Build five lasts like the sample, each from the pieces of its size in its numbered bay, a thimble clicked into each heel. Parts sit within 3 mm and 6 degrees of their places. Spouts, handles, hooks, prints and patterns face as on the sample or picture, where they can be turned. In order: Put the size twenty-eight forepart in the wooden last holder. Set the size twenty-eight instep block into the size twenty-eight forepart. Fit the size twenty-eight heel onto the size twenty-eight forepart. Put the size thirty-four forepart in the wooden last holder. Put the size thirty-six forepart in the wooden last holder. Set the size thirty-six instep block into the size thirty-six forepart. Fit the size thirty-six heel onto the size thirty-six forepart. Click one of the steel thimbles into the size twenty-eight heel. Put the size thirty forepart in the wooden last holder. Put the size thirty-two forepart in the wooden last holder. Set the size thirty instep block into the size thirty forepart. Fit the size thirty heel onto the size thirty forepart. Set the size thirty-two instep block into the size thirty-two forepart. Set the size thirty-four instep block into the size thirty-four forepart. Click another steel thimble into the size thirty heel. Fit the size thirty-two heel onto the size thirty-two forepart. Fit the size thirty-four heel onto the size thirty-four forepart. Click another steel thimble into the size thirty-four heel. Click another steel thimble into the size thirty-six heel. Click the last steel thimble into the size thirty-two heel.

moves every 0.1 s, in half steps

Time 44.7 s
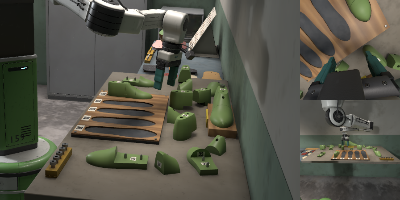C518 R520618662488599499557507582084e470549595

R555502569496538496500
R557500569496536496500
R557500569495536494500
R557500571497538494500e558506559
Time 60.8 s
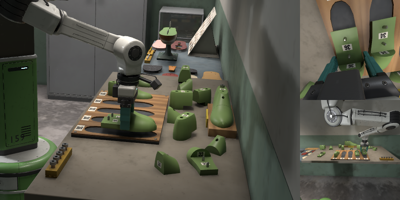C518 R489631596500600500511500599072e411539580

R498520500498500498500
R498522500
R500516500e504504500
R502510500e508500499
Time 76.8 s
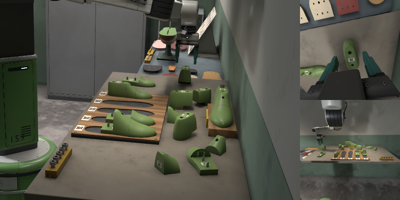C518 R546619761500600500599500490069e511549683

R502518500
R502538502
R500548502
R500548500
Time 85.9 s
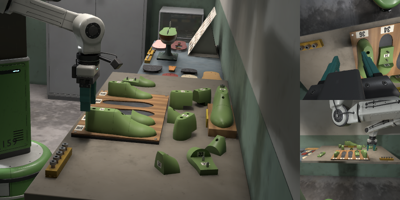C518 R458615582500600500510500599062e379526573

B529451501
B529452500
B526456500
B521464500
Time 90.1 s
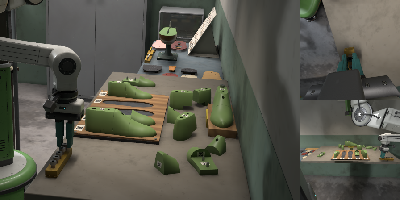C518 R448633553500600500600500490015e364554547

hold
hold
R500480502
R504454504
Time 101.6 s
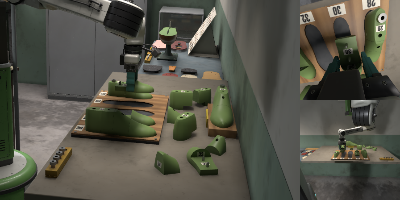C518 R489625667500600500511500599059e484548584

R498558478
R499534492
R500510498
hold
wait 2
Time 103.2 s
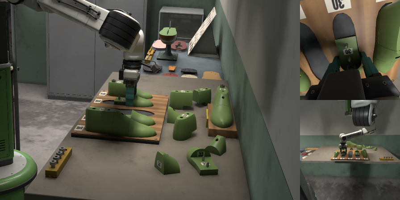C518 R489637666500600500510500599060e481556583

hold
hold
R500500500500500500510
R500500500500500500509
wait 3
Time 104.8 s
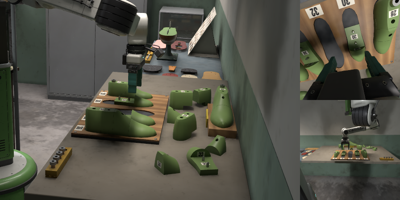C518 R494620657501600500521500598080e479545576

R543470403500530502500
R545484399500530500500
R545494399500532500500
R547498399500532500500
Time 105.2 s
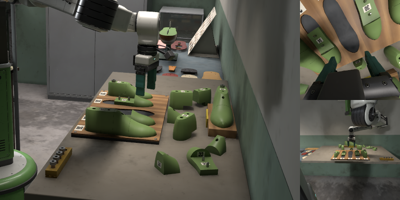C518 R503617635500600501543499590080e467540561

R546502397500532500500e452486458
R546502397498532500500
R547502399498532500500
R545504399500532500500
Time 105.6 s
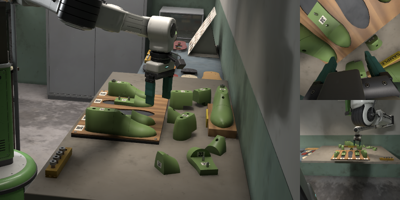C518 R514617613500600500563500577080e457538553

R545504399500532498500
R545504399500532500500e479496486
R546502397498532500500e483496490
R546502397498532500500e491500495
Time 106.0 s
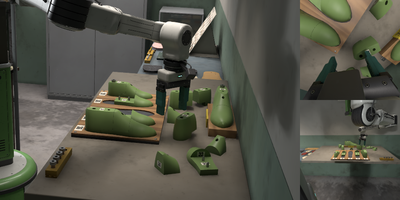C518 R524618591500600500580500560080e452538550

R545504399500530498500e494504497
R547504399500532498500e500504500
R547506399500532500500e511506507
R545508399498532500500e515512511
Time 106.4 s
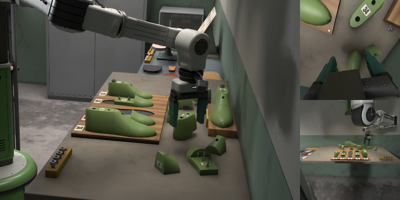C518 R534620570500600501592500540080e452540550

R545512401498530498500e524514516
R541520408500528500500e528520521
R533526426500524500500e530522523
R521530452498516498500
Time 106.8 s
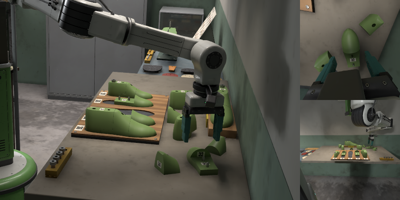C518 R542624552500600501598500521080e458544554

R512520477498508498500
hold
hold
hold
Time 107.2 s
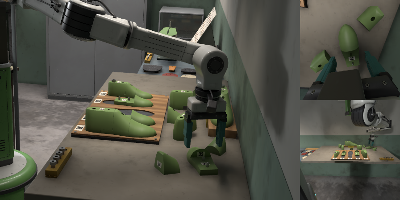C518 R543626550500600500598500519080e459546556

R502526500
R504550500
R502558502500498500500
R500546500498498500471
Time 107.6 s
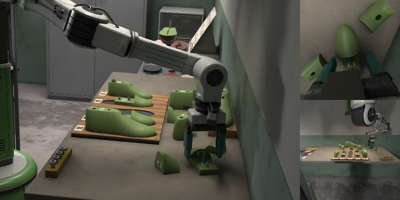C518 R543636550500600500598500520080e461551558

R498530502
R500516502
hold
hold
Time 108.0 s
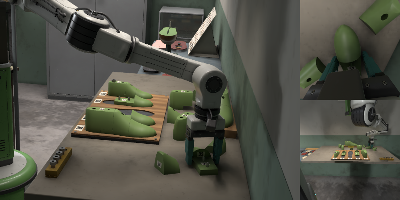C518 R543639550500600500598500520065e462554559

hold
hold
hold
hold
R498478502500502500500e497480492
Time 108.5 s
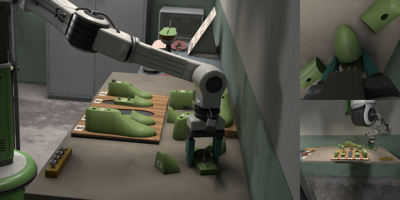C518 R543639550500600500598500520064e462554559

R497452506500504500500
R490426519500512500500
R479416536502520500500
R465422556502532500500e458450464
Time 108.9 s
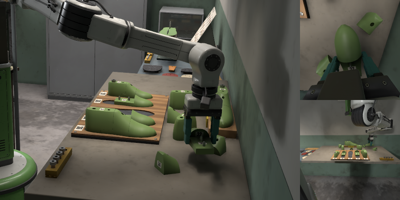C518 R540624556501600500600500509064e457545554

R457438572502542500500e463456469
R452456585500548502500e468468477
R449470591502552502500e474480482
R445484596502554500500e477494486
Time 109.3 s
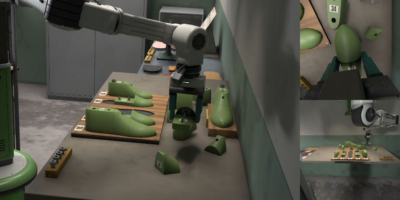C518 R529616574500600500596500473064e450538548

R445490596502556500500e481498490
R445498596502554500500e489508495
R447500596502554502500e496510498
R447498596502554502500e502510502
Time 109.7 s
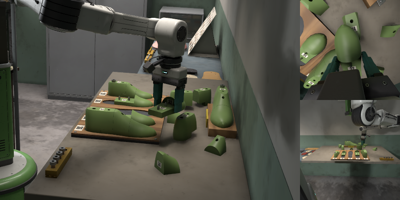C518 R518615594500600500578500437064e447539547

R445500596500554500500
R445500596500556500500
R447500596502556502500
R447504594502554502500e524528518
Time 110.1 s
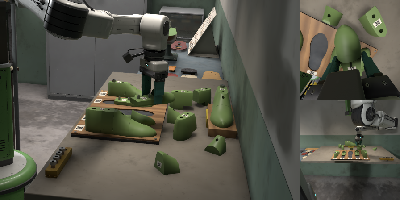C518 R506615614500600500546500411064e449544549

R447508594500554500500e530532523
R447514594500554500500e533542529
R447522592502554500500e534552535
R452536583502550500500
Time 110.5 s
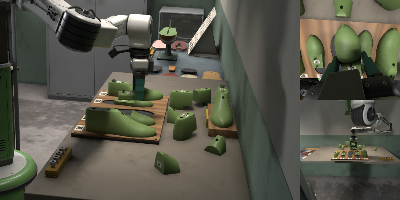C518 R494620633501600500509500400064e456553555

R457550572502542502500
R471554549500528502500
R484550526500514500500
R495530509
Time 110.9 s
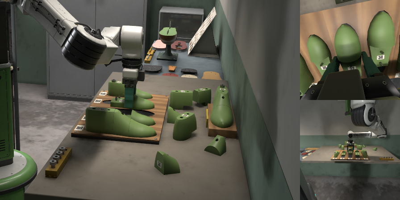C518 R489631642500600500491500400064e459565562

hold
R500498500500502500500
hold
hold
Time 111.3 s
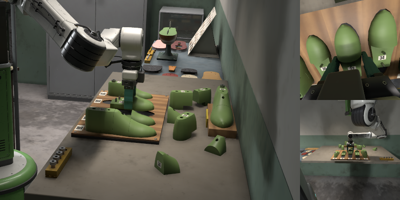C518 R489631643500600500490500400064e459566562

R502508500
R502520498
R500522500500502500500e498506502
R500514500
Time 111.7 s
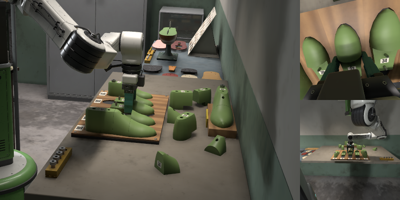C518 R489635642500600500489500401064e458568562

R500510500
R500508500
hold
R500500500
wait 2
R500500500500500500510
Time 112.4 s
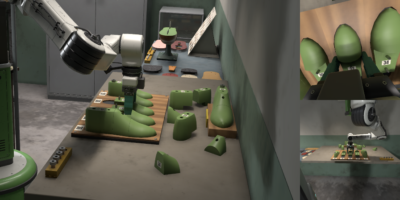C518 R489637642500600500489500401064e458569563

R500500500500500500509
hold
hold
hold
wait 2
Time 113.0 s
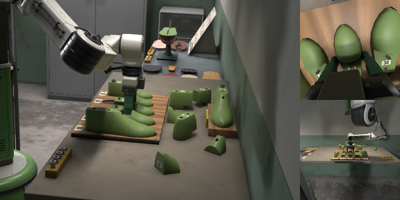C518 R489637642500600500489500401073e458569563

hold
R498478500
R500454500
R509436491500496500500
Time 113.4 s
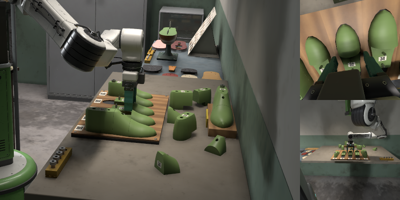C518 R489631642500600500490500401073e459567562

R520428480500490500497e508446483
R538434460500482500500e502438476
R557448442500476500500e493438473
R568466431500472500500
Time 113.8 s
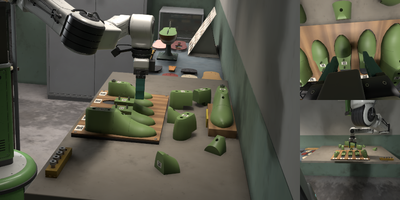C518 R499618632500600501504501400070e459555557

R573478427500470500500
R573488425500470500500
R575494424500468498500e495472490
R573498425498468498500e502474496
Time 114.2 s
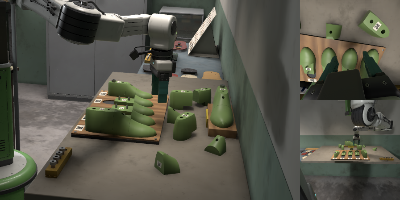C518 R515616617500600501527501404070e457548554

R575500424498468498500e506482501
R575500426500468500500e511486505
R575500426500468500500e515488509
R573502425500468500500e519488512
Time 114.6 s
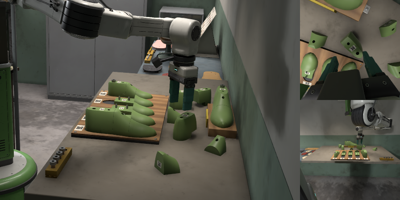C518 R531616601499600501549501413070e459544555

R573502425500468498500
R573506427500468498500
R573512427498468498500
R571520429498470498500e540506536
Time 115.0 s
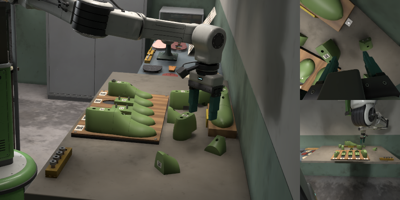C518 R547618585500600501568500426070e465544560

R564526434498472498500
R548534451498478500500
R529540471500486500500
R513528487
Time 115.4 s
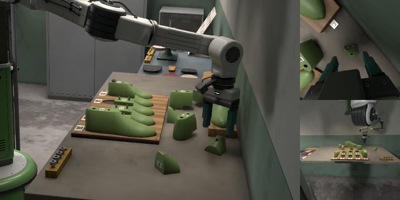C518 R556625575499600501577501436070e472548568

R504510496498498498500
hold
hold
R500532500
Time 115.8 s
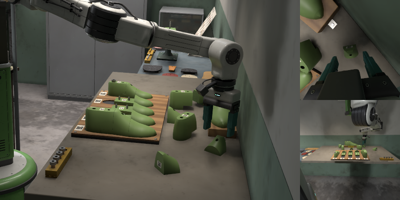C518 R557626575500600500577500437070e473549569

R502562500
R502566502e512532523
R502548500500500500470
R500530500
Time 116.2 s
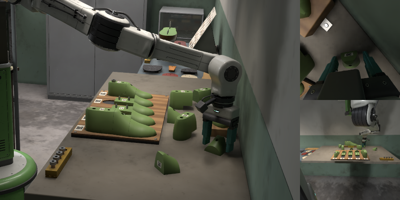C518 R557639575500600500577500437070e475555573

R498516502
R500504500
hold
hold
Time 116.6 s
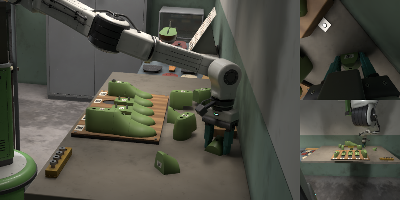C518 R557640575500600500577500437052e475556574

hold
hold
hold
R498476502500498500500
R495450507500494500500
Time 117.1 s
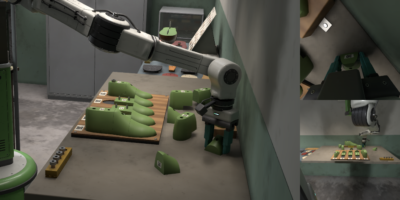C518 R557639576500600500578500437051e474556573

R484426520500486500500
R471418537500476500500e472450455
R457424554500464500500e470450455
R444442570500454500500e470462461
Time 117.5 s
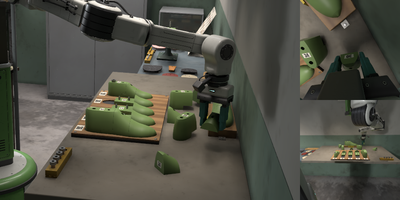C518 R551623583501600499587499451051e469546564

R437462580500446502500e471472469
R432476587500442502500e476482476
R430490589502440502500e482492484
R430498589502440502500e491492491
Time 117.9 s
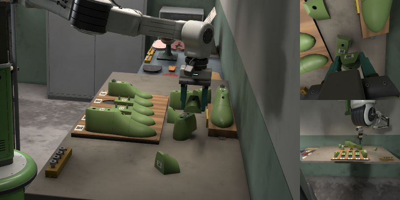C518 R537617600501600500600499491051e464542558

R432502589500440502500e496496496
R432502589500440500500e502498502
R430504589500442500500e507498505
R430504589500442500500e513500511
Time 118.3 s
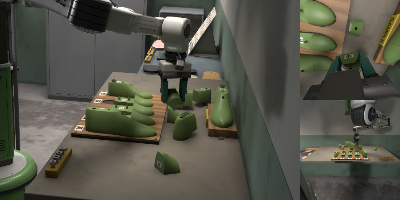C518 R523618619501600499594499534051e464541558

R432504589500442502500e520498516
R432504589500440502500
R432504587500440502500
R432504587500442500500
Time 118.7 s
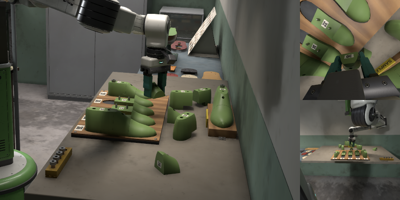C518 R508619638500600499570500571051e469541563

R432506589502442500500e538504541
R432510589502442502500
R434514587500444502500
R437520580500446500500
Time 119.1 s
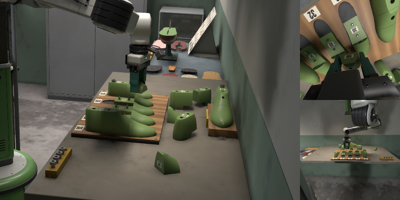C518 R493621656500600500534500594051e478543574

R452526563500458500500
R466530541500472500500
R482520522500486500500
hold
